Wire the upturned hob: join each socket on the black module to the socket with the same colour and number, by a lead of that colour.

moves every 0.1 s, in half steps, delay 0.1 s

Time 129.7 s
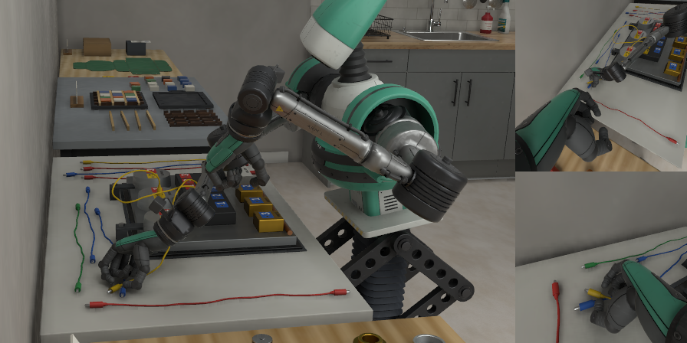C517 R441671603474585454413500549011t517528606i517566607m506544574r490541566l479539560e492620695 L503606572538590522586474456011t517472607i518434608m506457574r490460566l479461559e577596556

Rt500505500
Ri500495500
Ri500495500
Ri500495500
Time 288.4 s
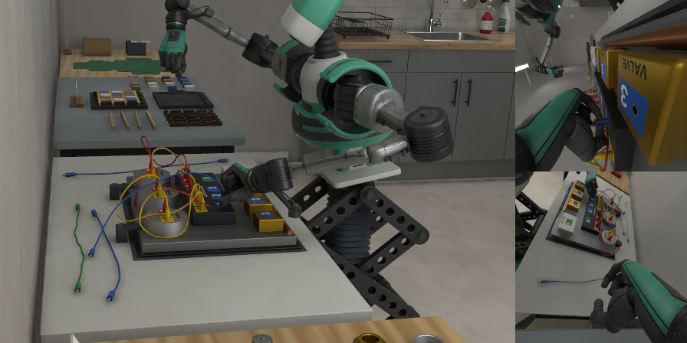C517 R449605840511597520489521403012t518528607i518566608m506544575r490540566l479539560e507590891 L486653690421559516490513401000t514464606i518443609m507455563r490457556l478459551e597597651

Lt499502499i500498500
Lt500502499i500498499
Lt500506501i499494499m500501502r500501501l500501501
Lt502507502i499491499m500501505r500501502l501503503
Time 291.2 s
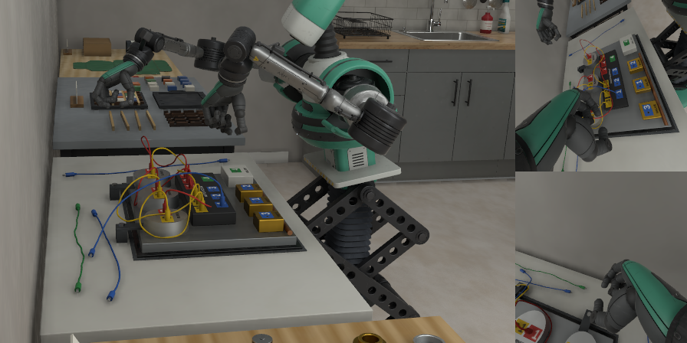C517 R413617741510587451401502485012t518528607i518566608m506544575r490540566l479539560e469590845 L494606660519597487554479418012t517472606i517434608m506457574r490459566l479461560e568592644

R485582459491520504500e493530474
R492564480496510503500e497522487
R498542495e498514495
R500522500
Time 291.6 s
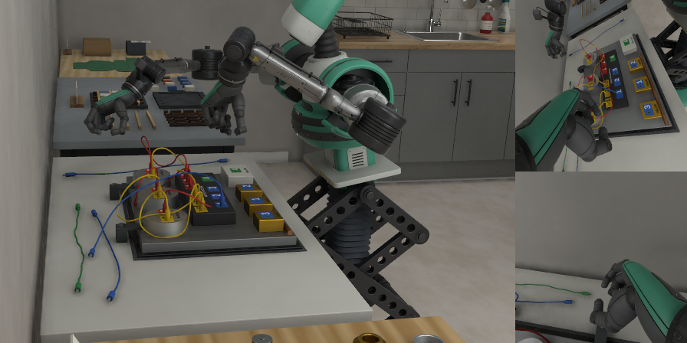C517 R411631735503585447400500494012t518528607i518566608m506544575r490540566l479539560e467595841 L494606660519597487553479418012t517472606i517434608m506457574r490459566l479461560e568592644

hold
R499500502
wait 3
B500502500
B501509500
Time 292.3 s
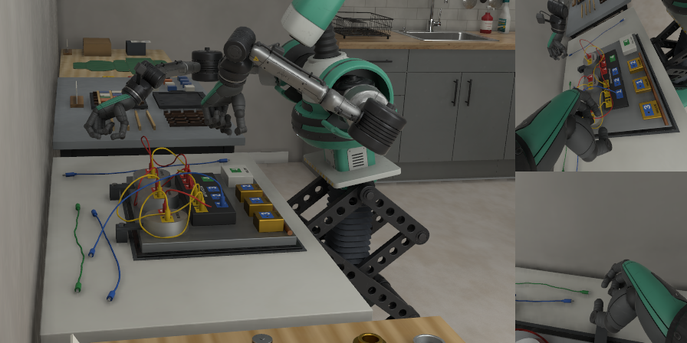C517 R411632735503585447400500494012t518528607i518566608m506544575r490540566l479539560e467596841 L494606660519597487554479418012t517472606i517434608m506457574r490459566l479461560e568592644

L501500498 B503519500
B505529500
B506538500
B507546500
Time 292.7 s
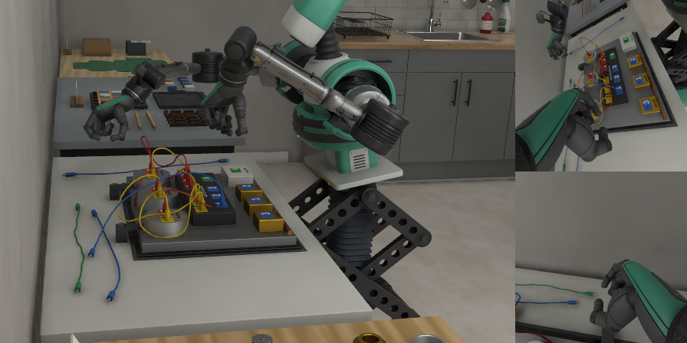C517 R412631727503585447400500494012t518528607i518566608m506544575r490540566l479539560e469596830 L495605651519597487553479418012t517472606i517434608m506457574r490459566l479461560e569592632

B508552500
B509557500
B510561500
B510564499
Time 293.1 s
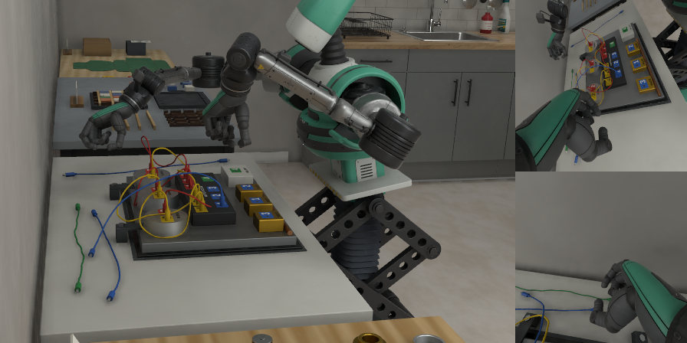C517 R414631703503585447400500494012t518528607i518566608m506544575r490540566l479539560e471596806 L497606628519597487553479418012t517472606i517434608m506457574r490459566l479461560e571592608

B510565499
B510565500
B510562500
B509558500
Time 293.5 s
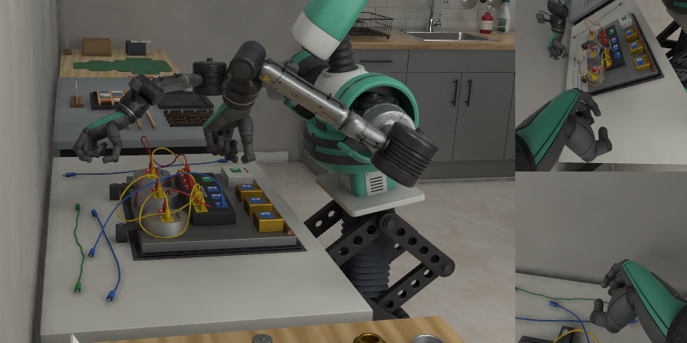C517 R417631675503585447400500494012t518528607i518566608m506544575r490540566l479539560e474596778 L500606600518597487553479418012t517472606i517434608m506457574r490459566l479461560e574592580

B508552500
B507546500
B506538500
B505529500
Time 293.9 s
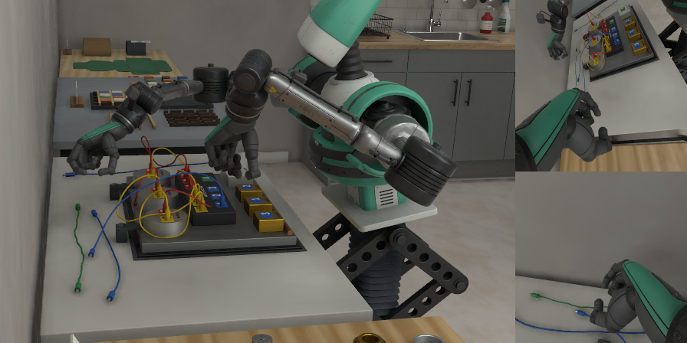C517 R419632653503585448400500495012t518528607i518566608m506544575r490540566l479539560e476596758 L502606578518597487553479418012t517472606i517434608m506457574r490459566l479461560e576592560

B503519500
B502509500
hold
hold
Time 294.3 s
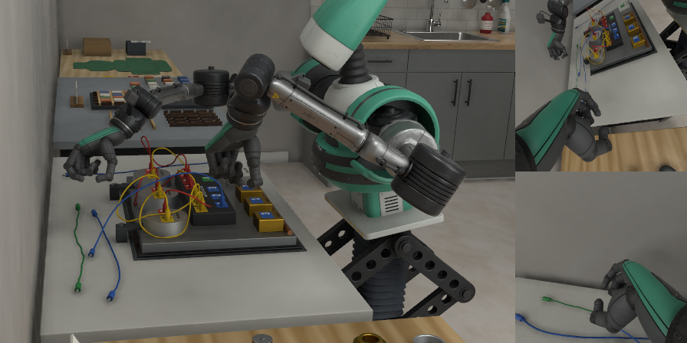C517 R419632646503585448400500495012t518528607i518566608m506544575r490540566l479539560e476596753 L502606570518597488553479418012t517472606i517434608m506457574r490459566l479461560e576592555

hold
hold
hold
hold
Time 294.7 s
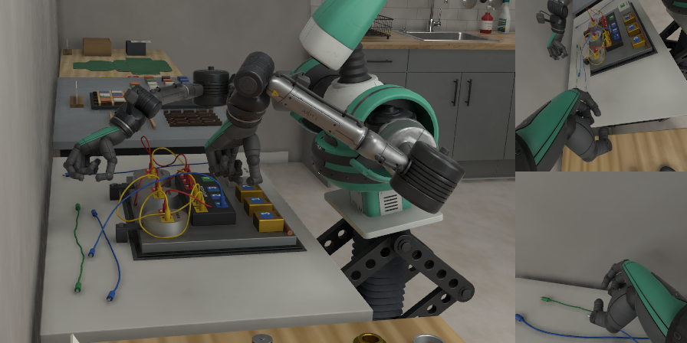C517 R419631647503585447400500495012t518528607i518566608m506544575r490540566l479539560e476596753 L502606571519597487553479418012t517472606i517434608m506457574r490459566l479461560e576592555

hold
R501494507
R501498512
R499534511
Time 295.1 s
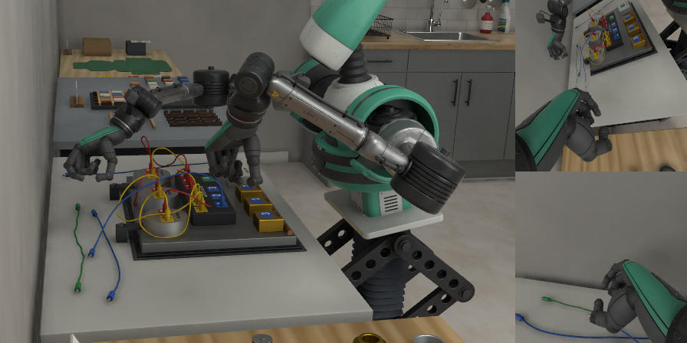C517 R419631648503585447400500495012t518528607i518566608m506544575r490540566l479539560e476596754 L502606571519597487553479418012t517472606i517434608m506457574r490459566l479461560e576592555

R500578509
R498608508e504544504
R497614505e506546501
R499604502e505544494
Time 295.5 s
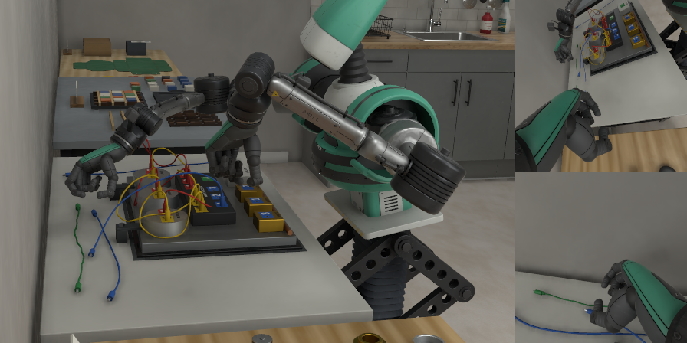C517 R419648649503585448400500494012t518528607i518566608m506544575r490540566l479539560e477604755 L502606571519597487553479418012t517472606i517434608m506457574r490459566l479461560e576592555

R502586501e505536494
R502560501
R500538500
R500518500
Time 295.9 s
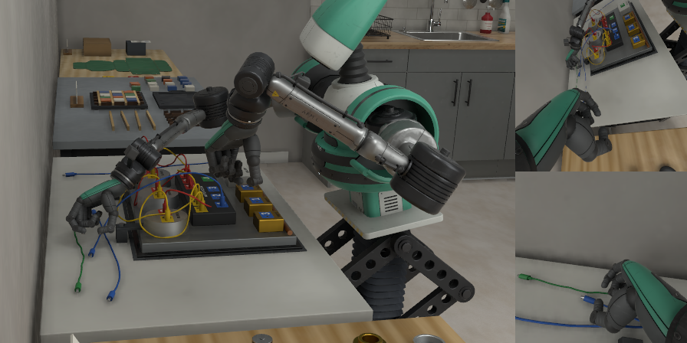C517 R419664650503585447400500494012t518528607i518566608m506544575r490540566l479539560e478610753 L502606571519597487553479418012t517472606i517434608m506457574r490459566l479461560e576592555

hold
hold
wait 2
R501500498
R502502496
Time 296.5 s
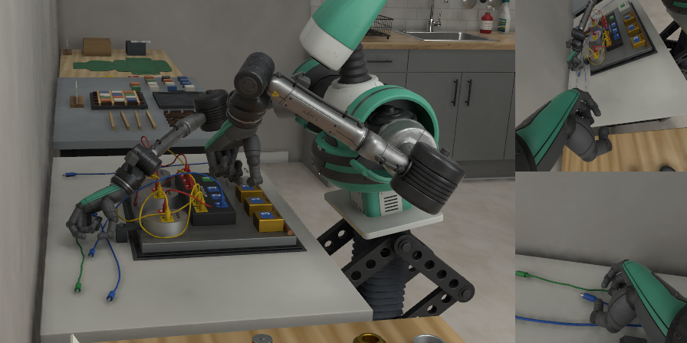C517 R419666649503585447400500494012t518528607i518566608m506544575r490540566l479539560e478611753 L502606571519597487553479418012t517472606i517434608m506457574r490459566l479461560e576592555

R501504494
R502506492
R504506493
R504506493
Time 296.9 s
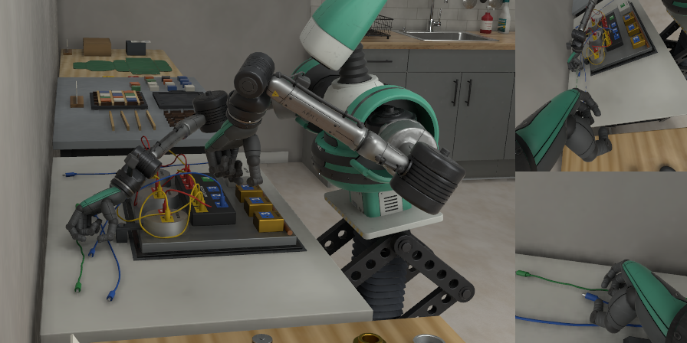C517 R419667648503585447400500495012t518528607i518566608m506544575r490540566l479539560e478612752 L502606571519597487553479418012t517472606i517434608m506457574r490459566l479461560e576592555

R502504492
R502504492498502499500
R503504495
R503506495
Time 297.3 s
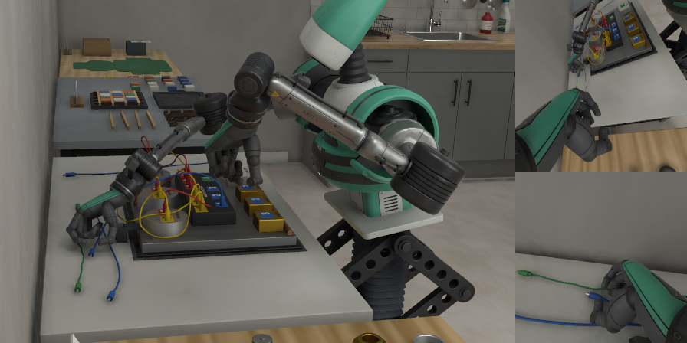C517 R420668646503585447400500495012t518528607i518566608m506544575r490540566l479539560e478613750 L502606571519597487553479418012t517472606i517434608m506457574r490459566l479461560e576592555

R501506494
R502508496
R501510498
R500510500
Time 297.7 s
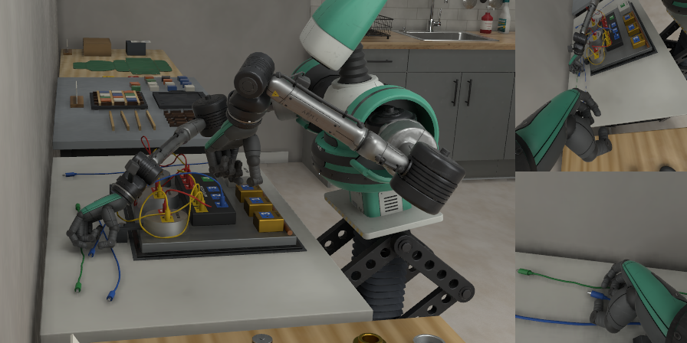C517 R420670646503585447400500495012t518528607i518566608m506544575r490540566l479539560e478614749 L502606571518597487553479418012t517472606i517434608m506457574r490459566l479461560e576592555

R500510500
R502510501
R502510501
R500510500
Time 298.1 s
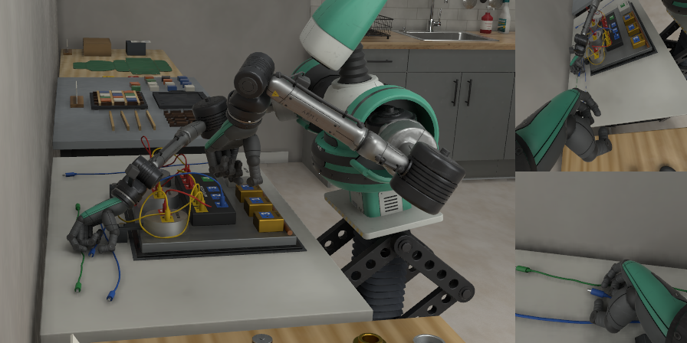C517 R420672646503584446400500495012t518528607i518566607m506544575r490540566l479539560e478615749 L502606571518597487553479418012t517472606i517434608m506457574r490459566l479461560e576592555

R500514500
R502498501
hold
hold
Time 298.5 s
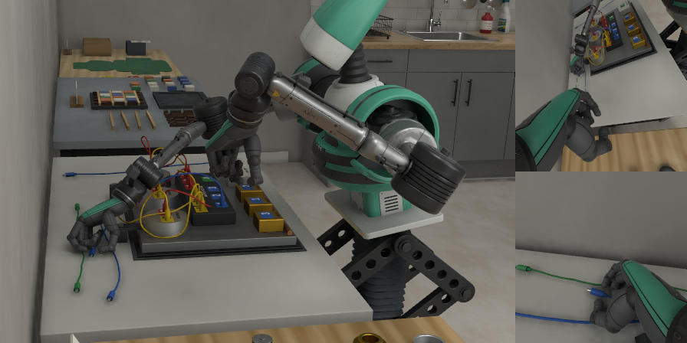C517 R420672646503585447400500495012t518528607i518566608m506544575r490540566l479539560e478615749 L502606571519597487553479418012t517472606i517434608m506457574r490459566l479461560e576592555

hold
hold
hold
hold
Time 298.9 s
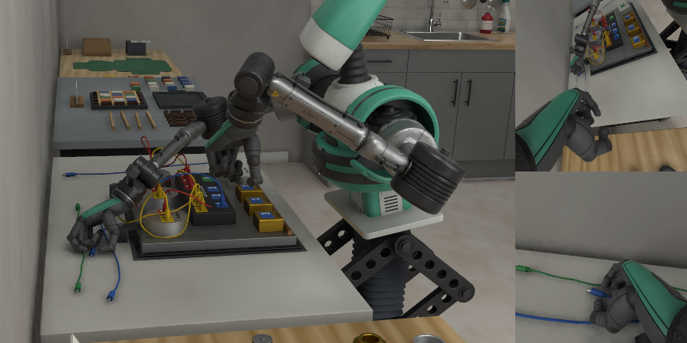C517 R420672646503585447400500495012t518528607i518566608m506544575r490540566l479539560e478615749 L502606571518597487553479418012t517472606i517434608m506457574r490459566l479461560e576592555

R500502500t500503499i500497500
R500504500t500502499i500499500
R500506500t500504499i501497499m500500498r500500498l500500499
Rt500504500i501496500m500499500r500501500l500499500
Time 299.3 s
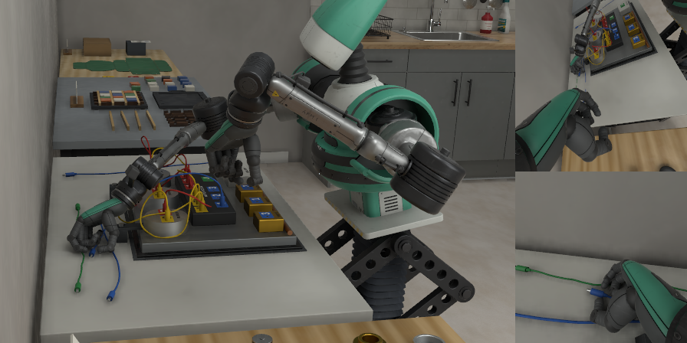C517 R420672646502584447400500495009t518530606i518564607m506544574r490540566l479539559e478615749 L502606571518597487553479418012t517472606i517434608m506457574r490459566l479461560e576592555

Ri500496501
Ri500496501m500500501r500500501l500500501
Rt500502500i500495500
Ri500495500
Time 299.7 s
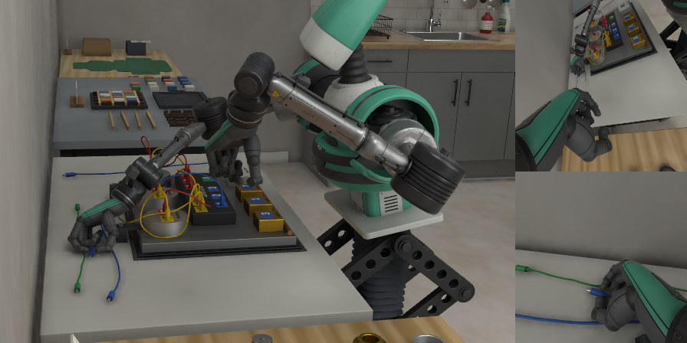C517 R420672646502584447400500495003t518534606i518560608m506543574r490540566l478539560e478615749 L502606571518597487553479418012t517472606i517434608m506457574r490459566l479461560e576592555

Rt499502500i500495500
Rt499499500i500498500
Rt500502499i501497499m500500499r500500499l501500499
Rt501506497i501494497m500500497r500500497l501500497
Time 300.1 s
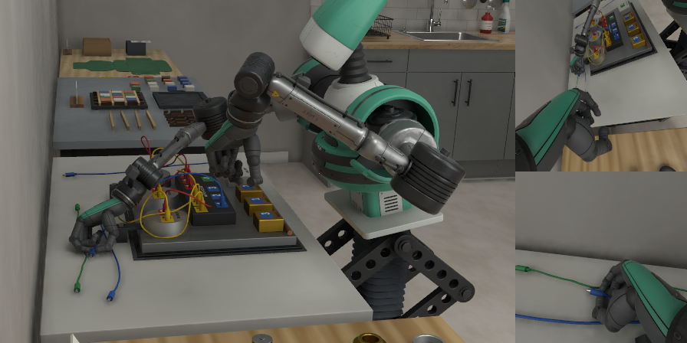C517 R420672646502584446400500495002t517534606i518558608m506544574r490540566l478539560e478615749 L502606571518597487553479418012t517472606i517434608m506457574r490459566l479461560e576592555

Rt501509496i501492496
Ri501492496m500500497r500500497l501500497
Rm500500497r500500497l501500497
Rm500500497r500500497
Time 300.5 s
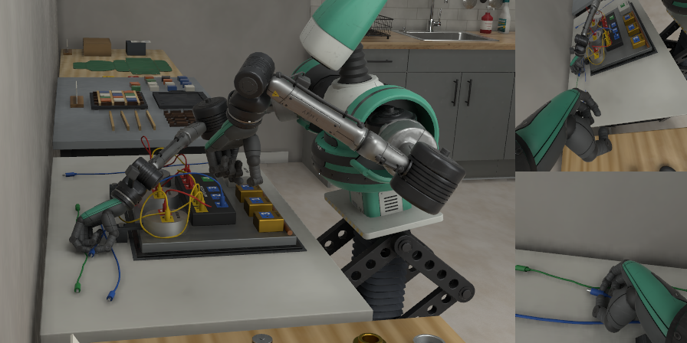C517 R420673646502584447400500495000t518536606i519557607m506544570r490540562l479539556e478615749 L502606571518597487553479418012t517472606i517434608m506457574r490459566l479461560e576592555

Rm500500497r500500497l500500498
R502502501m500500497r500500497l500500498
R502488501
R502466501502496501500t501508496i502491496m500500497r500501498l500501498
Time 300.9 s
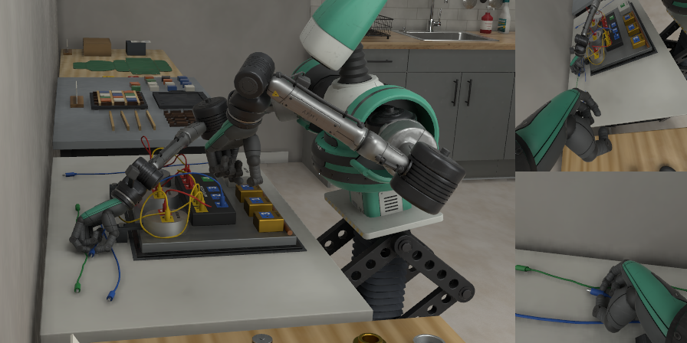C517 R420672646503585447400500495000t518536606i518557608m506544567r491540559l479539553e478615749 L502606571519597487553479418012t517472606i517434608m506457574r490459566l479461560e576592555

R504430502506488501500t501507497i502493497m500500497r500501498
R507404504511478501500t500504498i501495498e488440514
R512390508518460505500t500503498m500501498r499501499l500501499e490426515
R518388514525444508500t500504498e494426512
